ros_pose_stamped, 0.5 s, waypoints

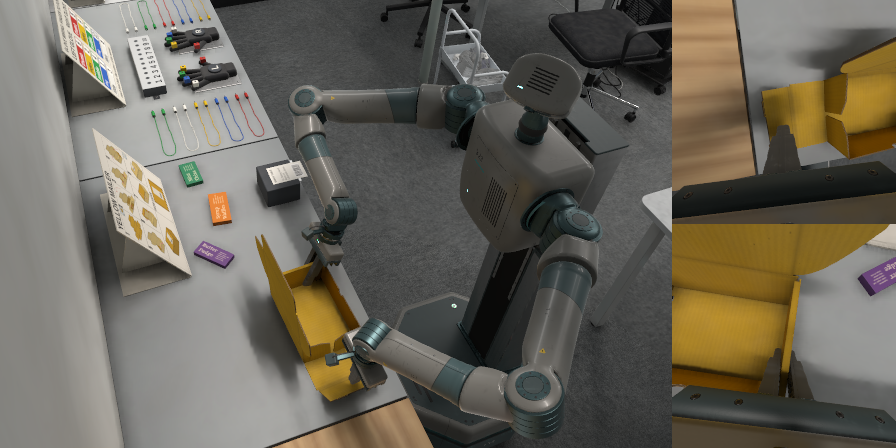R 561 -125 18, 38 3 -92, 7 -100 -1, 12. L 564 230 69, 2 -19 -98, 8 -98 19, 0. Base. Camera 916 844 1427, -27 -60 -75, -93 37 4
right_pose: {position: {x: 0.5614, y: -0.1253, z: 0.0181}, orientation: {x: -0.980, y: -0.036, z: -0.195, w: 0.011}}
right_gripper: {position: 0.0119}
left_pose: {position: {x: 0.5636, y: 0.2296, z: 0.0687}, orientation: {x: 0.995, y: 0.039, z: 0.005, w: 0.095}}
left_gripper: {position: 0.0000}
base: {forward: 0.0000, left: 0.0000, turn_left: 0.000}

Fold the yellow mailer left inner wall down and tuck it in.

right_pose: {position: {x: 0.5620, y: -0.1269, z: 0.0089}, orientation: {x: -0.981, y: -0.035, z: -0.191, w: 0.006}}
right_gripper: {position: 0.0121}
left_pose: {position: {x: 0.5617, y: 0.2873, z: 0.0322}, orientation: {x: 0.991, y: 0.038, z: 0.005, w: 0.128}}
